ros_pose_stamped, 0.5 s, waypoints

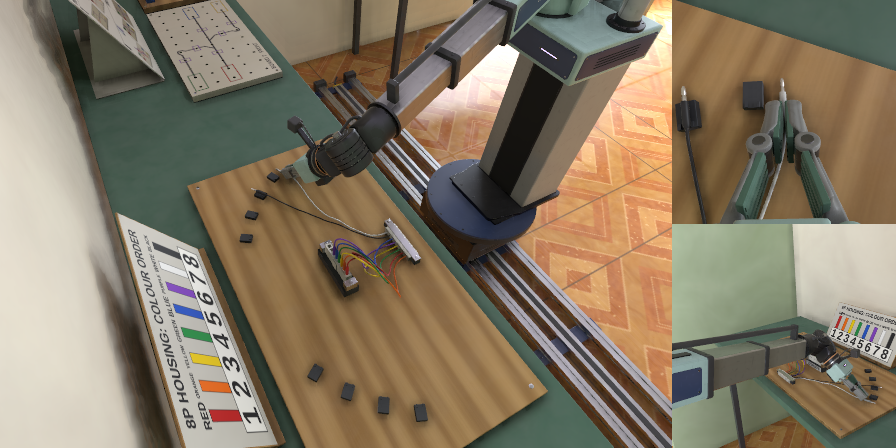R 838 79 21, 29 -68 -68, -92 -39 0, 2. Camera 1098 769 747, -30 -54 -78, -88 47 1
pose: {position: {x: 0.8385, y: 0.0788, z: 0.0212}, orientation: {x: 0.765, y: -0.505, z: 0.334, w: 0.223}}
gripper: {position: 0.0015}

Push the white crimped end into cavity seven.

pose: {position: {x: 0.8348, y: 0.0770, z: 0.0206}, orientation: {x: 0.764, y: -0.505, z: 0.333, w: 0.223}}
gripper: {position: 0.0165}
